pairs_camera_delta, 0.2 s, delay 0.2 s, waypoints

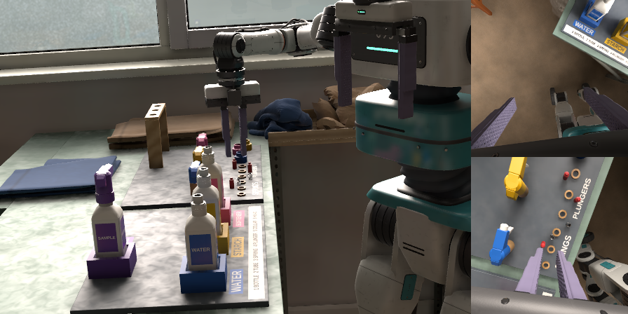R 1 -15 1901, 6 96 27, 99 -10 11, 26. L 226 -86 1266, 6 96 27, -57 -19 80, 128. Base. Camera 610, -6 -96 -27

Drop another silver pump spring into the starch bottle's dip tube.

R: position x=+3 y=+17 z=+20 rotation rx=+0.3 ry=+0.0 rz=+0.1 | L: position x=+0 y=+0 z=+0 | base forward=+0 left=+0 turn_left=+0.0
